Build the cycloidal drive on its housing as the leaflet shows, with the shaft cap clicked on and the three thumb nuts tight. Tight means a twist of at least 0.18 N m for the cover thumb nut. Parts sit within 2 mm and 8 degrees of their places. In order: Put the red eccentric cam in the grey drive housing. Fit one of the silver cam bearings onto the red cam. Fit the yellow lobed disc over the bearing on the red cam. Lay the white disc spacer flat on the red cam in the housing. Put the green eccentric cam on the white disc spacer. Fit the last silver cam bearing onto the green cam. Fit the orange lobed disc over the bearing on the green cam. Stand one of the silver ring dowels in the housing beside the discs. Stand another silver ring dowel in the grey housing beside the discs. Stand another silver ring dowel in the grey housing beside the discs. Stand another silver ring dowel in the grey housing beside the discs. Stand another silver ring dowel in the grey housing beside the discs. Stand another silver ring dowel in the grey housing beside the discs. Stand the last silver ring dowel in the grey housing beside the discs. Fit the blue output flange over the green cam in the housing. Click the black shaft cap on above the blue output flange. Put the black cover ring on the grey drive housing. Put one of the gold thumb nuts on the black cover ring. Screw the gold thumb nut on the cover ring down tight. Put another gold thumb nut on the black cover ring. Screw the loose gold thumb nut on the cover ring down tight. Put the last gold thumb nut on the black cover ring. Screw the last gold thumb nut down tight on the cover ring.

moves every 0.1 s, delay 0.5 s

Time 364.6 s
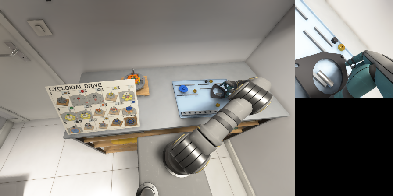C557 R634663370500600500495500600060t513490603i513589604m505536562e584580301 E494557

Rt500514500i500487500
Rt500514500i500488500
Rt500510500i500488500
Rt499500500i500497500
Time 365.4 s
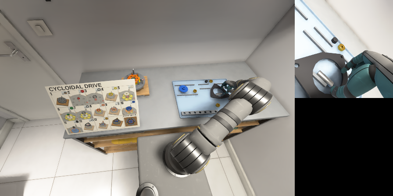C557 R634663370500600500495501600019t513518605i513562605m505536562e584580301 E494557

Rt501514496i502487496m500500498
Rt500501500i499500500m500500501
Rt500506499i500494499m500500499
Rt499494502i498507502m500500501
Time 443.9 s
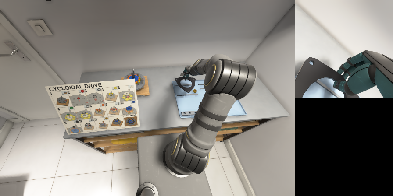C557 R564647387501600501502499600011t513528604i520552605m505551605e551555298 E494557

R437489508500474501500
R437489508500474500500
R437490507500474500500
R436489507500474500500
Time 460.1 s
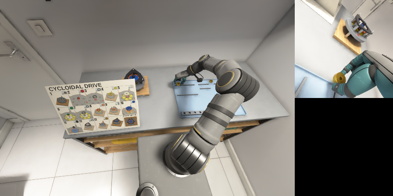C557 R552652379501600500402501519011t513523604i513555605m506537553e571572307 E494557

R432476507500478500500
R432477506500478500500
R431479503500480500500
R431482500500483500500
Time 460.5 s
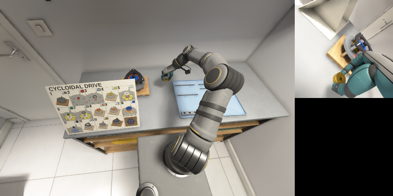C557 R530644382500600500400500494011t513523604i513555605m506537553e562572312 E494557

R430485496500487500500
R430489492500490500500
R433493488
R437496486500497501500
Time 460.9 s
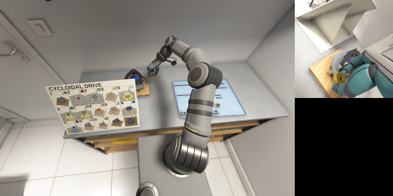C557 R508637384500600500405500469011t513523604i513555605m506537553e551576319 E494557

R445499486
R455503488
R468507491
R482510495
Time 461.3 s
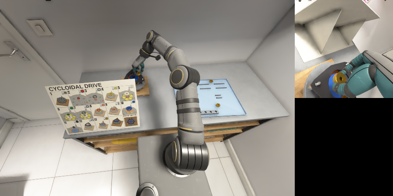C557 R485632383501600499411501455011t513523604i513555605m506537553e537582324 E494557

R493510498
hold
hold
R501500500
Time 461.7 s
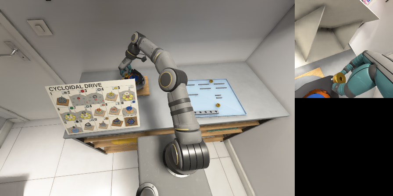C557 R468632379500600499411500454011t513523604i513555605m506537553e526585324 E494557

hold
hold
hold
hold
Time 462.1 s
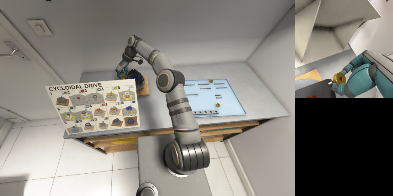C557 R465635378500600499411500454011t513523604i513555605m506537553e524586324 E494557

R502499499
hold
hold
R501499500
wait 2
R501500500
R501502500500499500500
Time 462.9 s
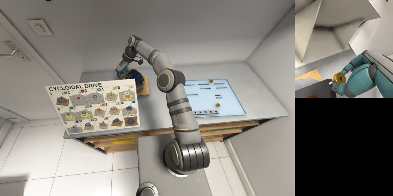C557 R465636378500600499411500454011t513523604i513555605m506537553e525586324 E494557

R501504500
R501506500500499499500
R502506500
R502507500
R502507500
R501507500
R501506499
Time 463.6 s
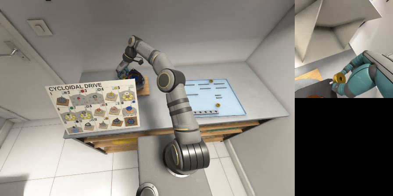C557 R465636378500600499412500453011t513523604i513555605m506537553e525586325 E494557

R501505499
hold
R501501500
hold
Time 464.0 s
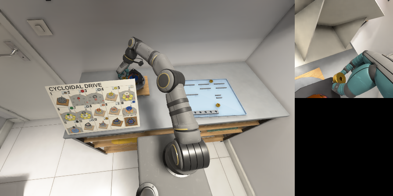C557 R465639378501600499412501453011t513523604i513555605m506537553e525587325 E494557

hold
hold
R501501500500505500500
R501501500500511500500
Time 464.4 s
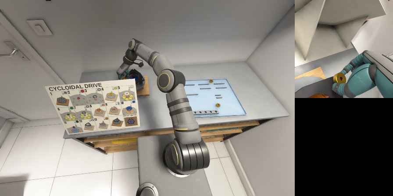C557 R465640377501600500412501453011t513523604i513555605m506537553e525587325 E494557

R501500500500519500500
R501501500500523500500
R502501500500526500500
R502501500500526500500
R502500500500524500500
R502500500500521500500
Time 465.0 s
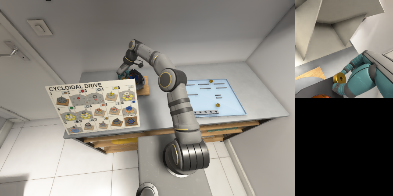C557 R465640378501600500409501459011t512523604i513555605m506537553e526586325 E494557

R502500500500514500500
hold
hold
hold
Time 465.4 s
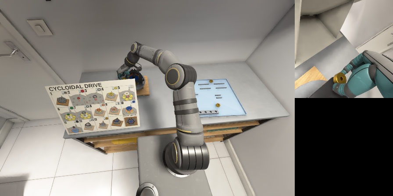C557 R465640378501600499401501485011t512523604i513555605m506537553e531577321 E494557

hold
Rt501508498i501492498
Rt500499500i500499500
Ri500501500
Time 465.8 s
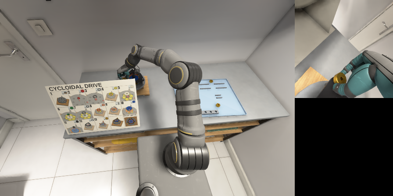C557 R465640377501600499400501501011t512523604i513555605m506537553e533572318 E494557

Rt500498500i500501500
Rt500498500i500501500
Rt500497500i500502500
Rt500492500i500508500m500499503
Rt501492500i501509500m500500505
R500500500i500505500m500500506
Ri500501500m500500505
Rm500500504
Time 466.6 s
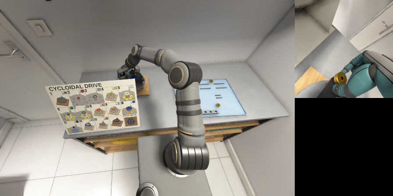C557 R465641377501600499400501501014t511521604i512559605m506537553e533572318 E494557

hold
R503499500501500501500m500500502
R507499500
R510499501
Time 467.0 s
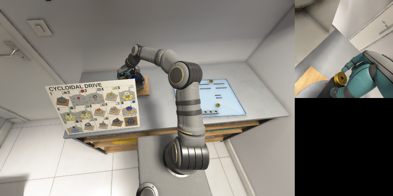C557 R465641377501600499400501501026t512514604i513566605m506537558e533572318 E494557

R510499501
R509499503
R509499506
R511499510
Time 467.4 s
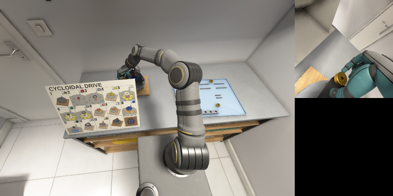C557 R466641377501600500400501501026t512513604i512566605m506537562e533572318 E494557

R514500512i500495500
R515500510
R516500506i501491499
R516499501i502490499
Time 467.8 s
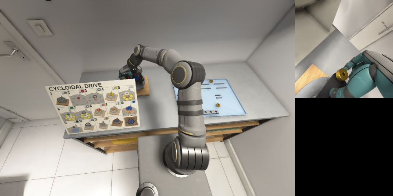C557 R468641378500600500400500501027t512513604i512568605m506537562e535571318 E494557

R514499495i502491499
R511499491i502493500
R507499488
R502500487500500500500i501499500
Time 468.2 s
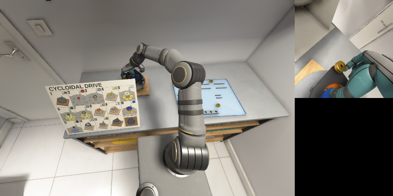C557 R472641381500600500400500501029t512513604i511571605m506537562e536573319 E494557

R499500486i500502500
R495500487i500504501
R491500488i499505501
R488500491i499506501
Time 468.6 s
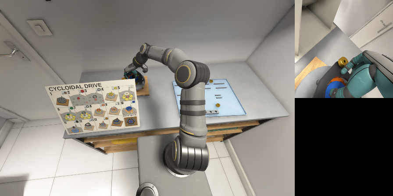C557 R476640380500600500400500501024t512513604i513561605m506537562e538571318 E494557

R486500495i499506500
R486500500i500508500
R487500505i499509500
R490500509
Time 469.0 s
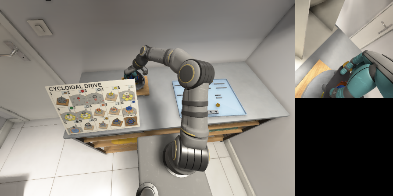C557 R475640376500600500400500501023t512513604i513560605m506537562e540568315 E494557

R494500513i498507500
R498500516
R503499517
R507499514i499498500
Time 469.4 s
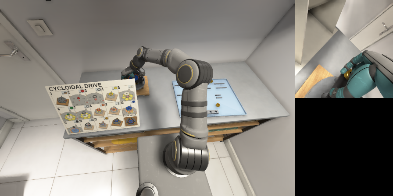C557 R471641374500600500400500501024t512513604i514563605m506537562e538567315 E494557

R511499512i500496501
R513499509i500494501
R515500505i501492500
R514499501i501490500
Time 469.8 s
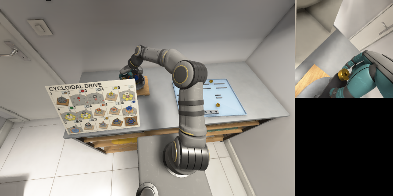C557 R469641377500600500400500501029t512513604i512572605m506537562e536570317 E494557

R513500496i502491500
R511499491i502492500
R507500488
R502500486
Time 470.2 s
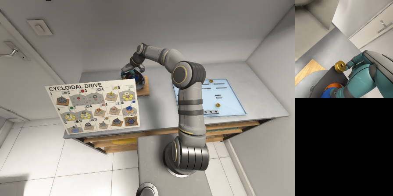C557 R472640381500600500400500501029t512513604i511572606m506537562e536572318 E494557

R498500486
R494500486i500502500
R491500488i500504500
R488500491i500505500
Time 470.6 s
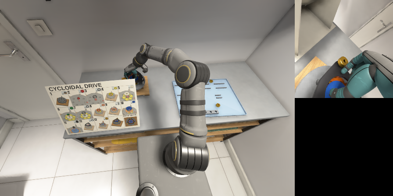C557 R476640380500600500400500501025t512513604i513562605m506537562e538571318 E494557

R486500495i500506500
R486500500i500508500
R487500505i499509500
R490499509i499508500
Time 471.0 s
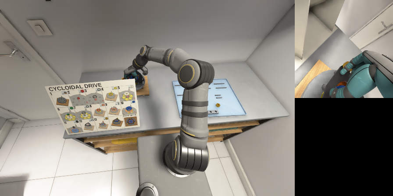C557 R475640375500600500400500501023t512513604i513560605m506537562e540568315 E494557

R494500512i499504500
R499500515
R504500516
R506499513i498497500
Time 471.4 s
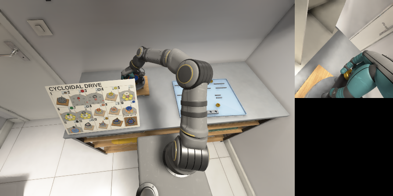C557 R471641374500600500400500501025t512513604i514563605m506537562e538568315 E494557

Ri498495501
Ri499493501
Ri500492500
Ri501491500
